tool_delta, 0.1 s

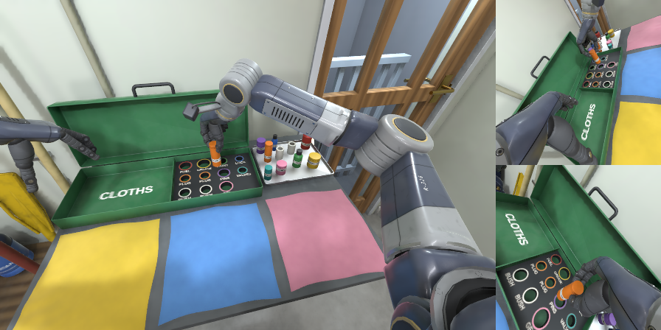R -94 355 473, 1 100 0, -63 1 78, 19, tips 15 30 124, 24 66 125, 6 62 125, -10 43 56, -22 41 51. L -386 298 313, 0 100 -1, -55 0 -84, 96, tips 15 12 123, 21 -106 124, 4 -106 125, -13 -107 122, -28 -104 102. Base. Head -12 42. Camera 499, 0 67 74, 100 0 0

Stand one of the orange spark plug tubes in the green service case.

R537524499499500506485t501516495i498490497m499493498r500500500l501499501 L500500499 B500500500 E500501
